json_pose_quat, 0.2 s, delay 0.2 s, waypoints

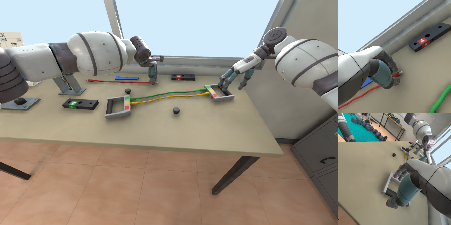R 813 -360 67, -1 12 -99, -19 97 12, 84, tips 21 6 153, 30 110 155, 5 110 154. L 965 77 28, 1 0 -100, -99 11 -1, 24, tips 22 -37 153, 30 -79 154, 6 -82 154. Base. Camera 257 -3 441, 71 -2 -71, -3 -100 0
{"right": {"position": [0.813, -0.360, 0.067], "rotation": [0.002, 0.097, -0.994, -0.059], "gripper": 0.084, "thumb": [0.021, 0.006, 0.153], "index": [0.030, 0.110, 0.155], "middle": [0.005, 0.110, 0.154]}, "left": {"position": [0.965, 0.077, 0.028], "rotation": [0.002, -0.668, 0.745, -0.004], "gripper": 0.024, "thumb": [0.022, -0.037, 0.153], "index": [0.030, -0.079, 0.154], "middle": [0.006, -0.082, 0.154]}, "base": [0.000, 0.000, 0.000]}

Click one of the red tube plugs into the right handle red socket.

{"right": {"position": [0.813, -0.361, 0.067], "thumb": [0.021, 0.005, 0.153]}, "left": {"position": [0.965, 0.077, 0.019], "rotation": [0.003, -0.666, 0.746, -0.004], "gripper": 0.027, "thumb": [0.021, -0.034, 0.153], "index": [0.030, -0.082, 0.154], "middle": [0.005, -0.082, 0.154]}}
